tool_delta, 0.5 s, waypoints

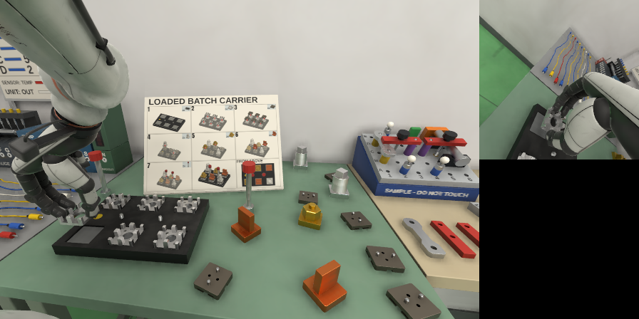R -334 267 378, 3 98 18, -99 0 17, 42, tips 22 34 176, 33 97 178, 9 98 178, -14 61 79, -31 59 72. Base. Camera 1180, 0 40 92, 100 1 0

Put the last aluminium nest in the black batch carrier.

R510499533500501500485t501517496i499491498m500491497r500500500l501500500 B501500500
